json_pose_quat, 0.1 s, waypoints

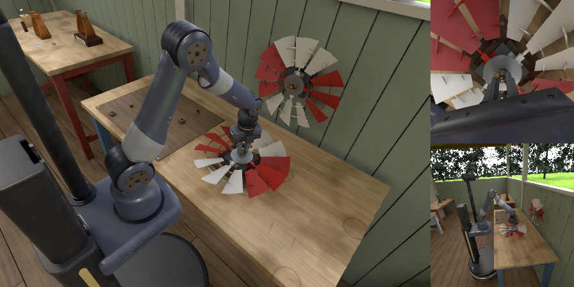R 484 -87 79, 0 0 -100, 89 -46 0, 17. Base. Camera -129 -493 779, 55 49 -68, 70 -71 4
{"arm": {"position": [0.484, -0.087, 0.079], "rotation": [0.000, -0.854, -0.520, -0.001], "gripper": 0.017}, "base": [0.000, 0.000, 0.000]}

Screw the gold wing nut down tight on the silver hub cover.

{"arm": {"rotation": [0.000, -0.936, -0.353, 0.000], "gripper": 0.000}}
